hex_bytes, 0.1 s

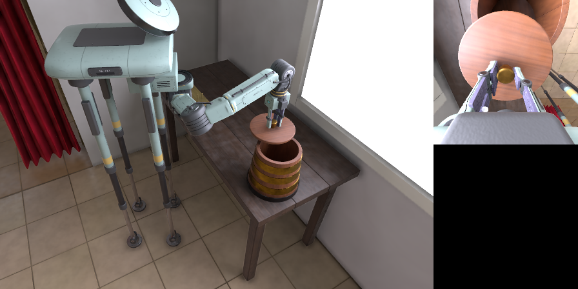R 244 824 1010, 0 100 1, -87 0 -49, 31. Base. Camera 1103, 0 69 73, 100 -1 0

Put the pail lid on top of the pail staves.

915855814800800800D0B800800800
